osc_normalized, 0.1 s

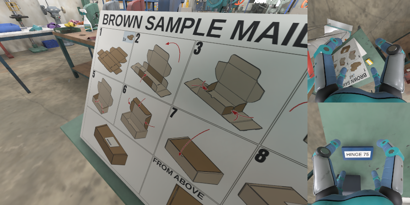R 302 -726 74, -1 -1 -100, -22 98 -1, 107, tips 0 -61 123, 60 0 123, 0 60 123, -61 0 123. L 365 238 324, 0 0 -100, 50 87 0, 100, tips 0 57 123, 57 0 123, 0 -57 123, -57 0 123. Base. Head 0 40. Camera 161 0 270, 77 0 -64, 0 -100 0

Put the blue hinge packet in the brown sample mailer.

[0.024, 0.011, -0.057, -0.001, -0.001, 0.014, -0.70, 0.000, 0.000, 0.000, 0.000, 0.000, 0.000, 0.000, 0.000, 0.000, 0.000, 0.000, 0.000, 0.000, 0.000, 0.000, 0.000, 0.000, 0.000, -0.60, 0.000, 0.000, 0.000, 0.000, 0.000, 0.000, 0.000, 0.000, 0.000, 0.000, 0.000, 0.000, 0.000, 0.000, 0.000, 0.000, 0.000]
